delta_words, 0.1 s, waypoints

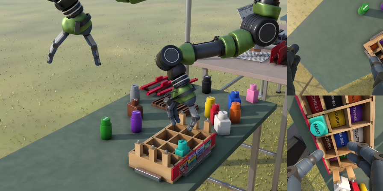R 130 608 1198, 1 100 10, -71 -6 70, 44, tips 0 -31 146, 12 30 147, -12 30 147. L -221 365 1169, -16 99 6, 97 15 19, 126, tips 0 75 145, 12 -74 147, -12 -74 147. Base. Camera 1529, 0 39 92, 100 1 0

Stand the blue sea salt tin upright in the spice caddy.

R right 9 up 6 away 49 ccw 5 tipleft 4 open 1t500499500i500500500m500501500 L right 0 tipaway 0 B500500500
